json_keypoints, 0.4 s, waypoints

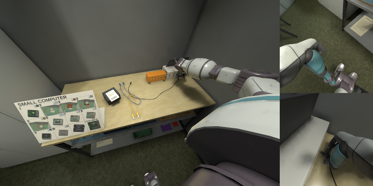R 619 -814 836, 27 1 -96, -32 -94 -9, 0, tips 24 48 133, 28 65 135, 9 54 87. L 138 238 651, -18 -44 -88, -40 -79 47, 119, tips 21 14 152, 30 -130 154, 6 -130 154. Base. Head -31 49. Camera 149 -40 1495, 56 -33 -75, -51 -86 0
{"right": {"points": [586.3, -814.6, 951.6, 621.9, -804.5, 837.0, 615.6, -823.4, 835.1], "thumb": [23.9, 48.5, 133.0], "index": [28.2, 64.9, 135.1], "middle": [8.7, 53.5, 86.6]}, "left": {"points": [159.1, 290.8, 756.7, 110.2, 183.3, 684.1, 165.2, 292.6, 618.2], "thumb": [21.4, 13.5, 151.9], "index": [29.9, -129.6, 153.6], "middle": [5.8, -130.1, 154.5]}, "base": [0.0, 0.0, 0.000], "head": [-0.535, 0.856]}

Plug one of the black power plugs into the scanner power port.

{"right": {"points": [588.9, -815.3, 951.8, 623.6, -804.6, 836.9, 617.1, -823.9, 835.0], "thumb": [24.2, 49.8, 132.0], "index": [28.2, 64.0, 134.1], "middle": [8.7, 54.2, 85.2]}, "left": {"points": [159.4, 290.8, 756.7, 110.5, 183.3, 684.1, 165.5, 292.6, 618.2], "index": [29.9, -129.5, 153.6], "middle": [5.8, -130.0, 154.5]}, "base": [0.1, 0.0, 0.000]}
